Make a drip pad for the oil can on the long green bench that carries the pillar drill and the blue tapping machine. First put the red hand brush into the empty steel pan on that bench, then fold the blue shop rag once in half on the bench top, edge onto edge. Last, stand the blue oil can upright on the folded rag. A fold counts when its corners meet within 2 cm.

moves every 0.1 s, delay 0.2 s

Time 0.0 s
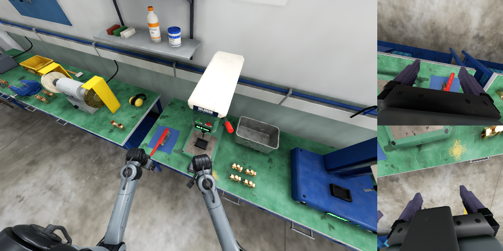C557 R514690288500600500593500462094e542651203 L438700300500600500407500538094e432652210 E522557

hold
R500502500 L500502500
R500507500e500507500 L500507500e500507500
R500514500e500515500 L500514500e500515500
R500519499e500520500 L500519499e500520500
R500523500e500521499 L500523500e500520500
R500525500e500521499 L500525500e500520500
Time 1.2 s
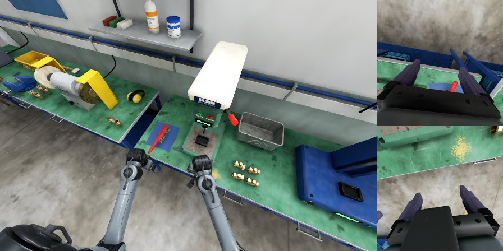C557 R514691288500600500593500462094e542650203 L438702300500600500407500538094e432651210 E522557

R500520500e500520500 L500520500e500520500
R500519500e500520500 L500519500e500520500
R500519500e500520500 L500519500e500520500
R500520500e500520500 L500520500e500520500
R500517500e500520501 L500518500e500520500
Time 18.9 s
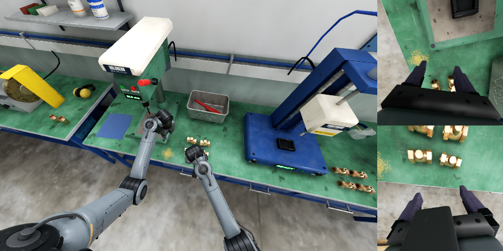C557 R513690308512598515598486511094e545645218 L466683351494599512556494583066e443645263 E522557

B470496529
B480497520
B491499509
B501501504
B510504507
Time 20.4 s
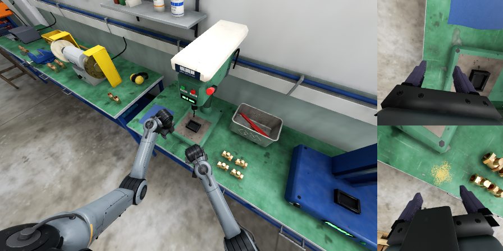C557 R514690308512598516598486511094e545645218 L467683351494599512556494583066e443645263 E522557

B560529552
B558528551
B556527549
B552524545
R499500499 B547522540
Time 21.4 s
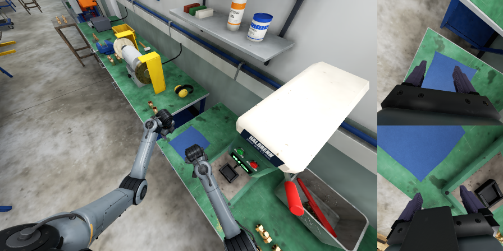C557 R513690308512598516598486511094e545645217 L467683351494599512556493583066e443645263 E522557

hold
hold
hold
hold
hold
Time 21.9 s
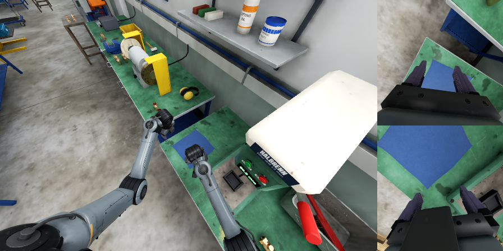C557 R513690308512598515598486511094e545645218 L467683351494599512556494583066e443645263 E522557

hold
hold
hold
hold
R500504500e500504500 L500504500e500504500
R500512500e500512500 L500512500e500512500
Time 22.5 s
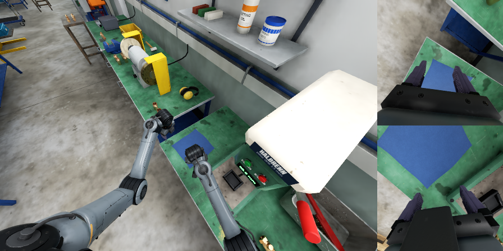C557 R513690308512598516598486511094e545645218 L467683351494599512556494583066e443645263 E522557

R500519499e500519500 L500520499e500519500
R500523499e500521500 L500523499e499521500
R500523500e500520500 L500523500e499521500
R500519501e500520500 L500519501e500520500
R500511501e500516500 L500511500e502516500
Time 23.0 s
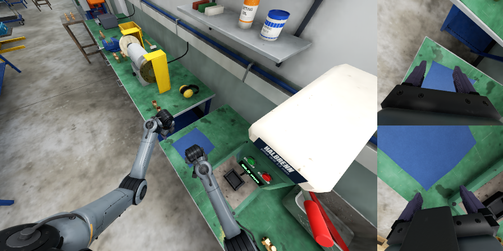C557 R513691308512598516598486511094e545645217 L467684351494599512556494583066e443645263 E522557

hold
R500500500
hold
hold
hold
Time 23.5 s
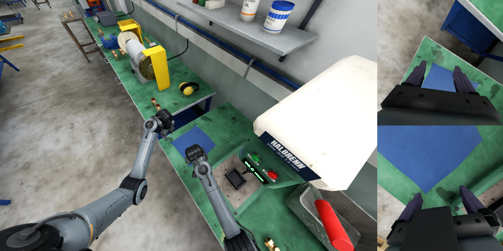C557 R514690308512598516598486511094e545645218 L467683351494599512556494583066e443645263 E522557

R512496509498493501493 L519506506497506499500
R523492519497485502486 L537512511494512497500
R523492525497483502500 L542511513495513498500
R515496521496484502500 L535509508496511499500
R505499510497490502500 L518506502498506499500
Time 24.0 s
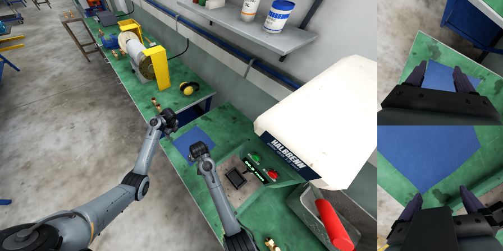C557 R518689312509599514597488522094e544644219 L475686353497600508563496578066e447642268 E522557

L505502500
Re501498504
L500500500500500500500
Re501496506
R500501503499498501493 L505501500500502500500
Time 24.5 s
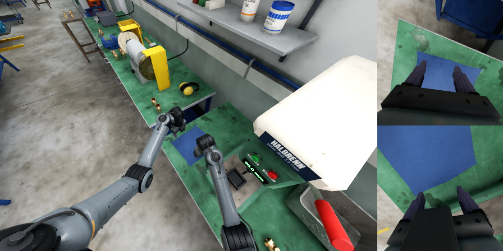C557 R522688317504599511592492537080e542641225 L484688355498600504570498571066e450638274 E522557

R501503511498491502500 L517505501500506501500
R500506517497485504486 L527506501500509502500
R497507519496484505500 L529505501500509502500
R495507514496486504500 L522504499501507502500
R496504506 L510503499501504501500
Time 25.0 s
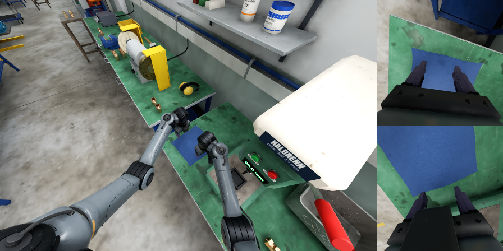C557 R522689320501600510589494546070e542637231 L489690355497600504575499566066e451635277 E522557

hold
L500500499
hold
R501505501 L500505501
R501517502 L500517503500501500500
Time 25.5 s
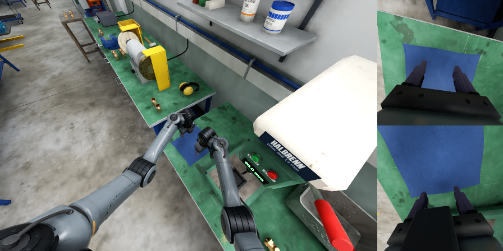C557 R521691325496600505580500559066e541632237 L497691355495600506580500560066e453633279 E522557

R502524502 L500524505
R502523501 L500522504
R502518501 L500518502
R501514501 L500515500
R500511500 L500512500
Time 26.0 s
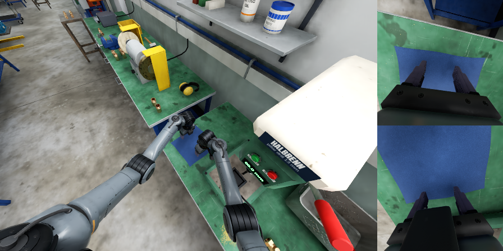C557 R521699326496600505581500559066e543631239 L497699357495600505581501559066e452631282 E522557

R500509500 L500509501
R500507500 L499507500
R500505500
hold
hold
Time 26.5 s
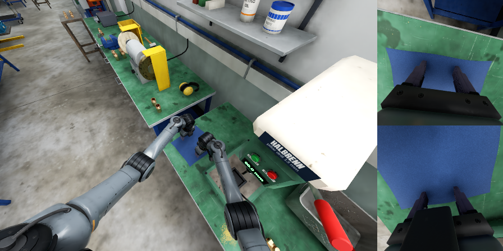C557 R522705326496600505581500559066e544629240 L497705357496600506581500559065e452630283 E522557

R500505499501500501490 L499505499500500500490
R500505498501500501490 L499505498500500500490
R500505498500500501490 L499505498500500501490
hold
R499505497500500500490
R499505497500500500490 L497505496500500501490
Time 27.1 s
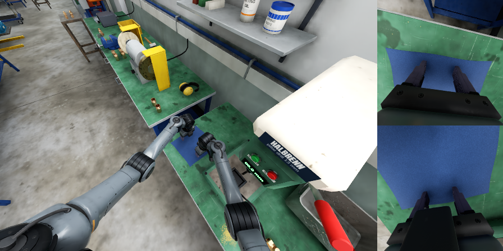C557 R522705326496600506581500559057e544630239 L497705357496600505581500559065e452630283 E522557

R499505497500500501490 L497505496500500500490
L498505497500500500490
R499505497500500500490 L498505497
R499505496499500500490 L498505497500501501490
L498505497500500501490
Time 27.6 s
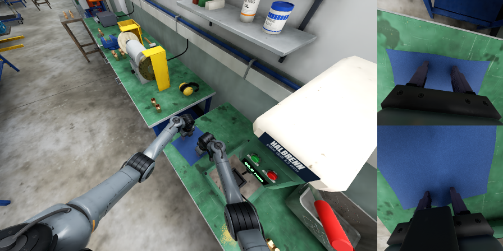C557 R522705326496600506581500559049e544630239 L497705357496600505581500559055e451630283 E522557

L498505497500500500500
hold
hold
hold
hold
